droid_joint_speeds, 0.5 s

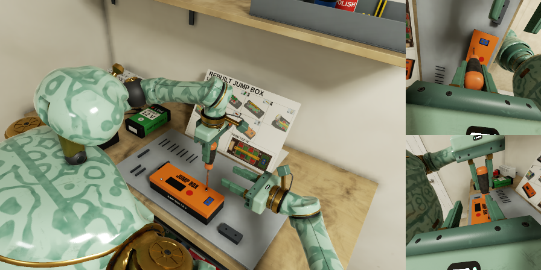R joints 75 64 -75 109 -31 62 -109, 431 -126 222, -12 99 -6, 99 12 -1, 50. L joints 102 6 -73 88 145 -138 -124, 453 -23 223, 0 1 -100, -99 -17 0, 29. Torso joints 284. Base. Camera -56 -440 804, 59 52 -61, 69 -72 5

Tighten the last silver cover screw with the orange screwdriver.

[0.00, 0.00, 0.00, 0.00, 0.00, 0.00, 0.00, 0.54, 0.12, 0.01, -0.07, -0.02, 0.05, 0.08, 0.20, 1.00, 0.000, 0.000, 0.000, 0.000]
